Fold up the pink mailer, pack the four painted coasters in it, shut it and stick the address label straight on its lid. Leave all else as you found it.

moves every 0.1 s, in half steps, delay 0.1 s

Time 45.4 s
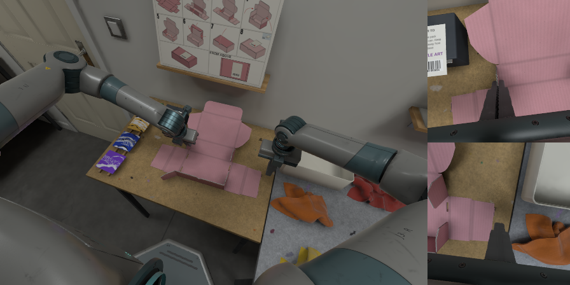C554 R555674340500600500594500467000e595572270 L472683381512591539595500469003e387588374

R500538500 L491516467571500478500e532606465
R503572503498498501500 L491522467567500478500e538608458
R505588502 L490532465546500485500e529588462
R505582502 L490544465523502492500e516560473
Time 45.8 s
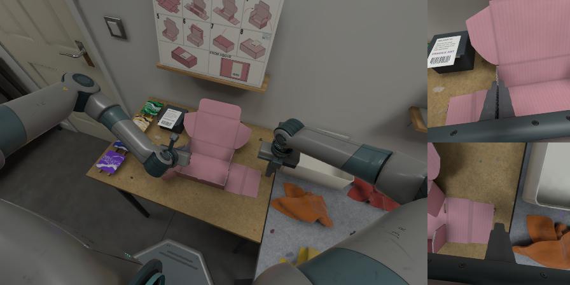C554 R555677340500600500594500467000e594574271 L470683376523568569595500469003e391604369

R503552501501498497500 L489550467
R499526498 L490550474495502503504
L491538485
hold
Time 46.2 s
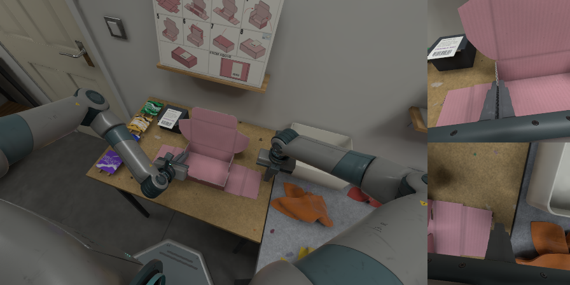C554 R556690341500600500595500468000e592580274 L469688371527553580595499468003e394614364

R497500499500500500500
hold
R499500498
L495510498
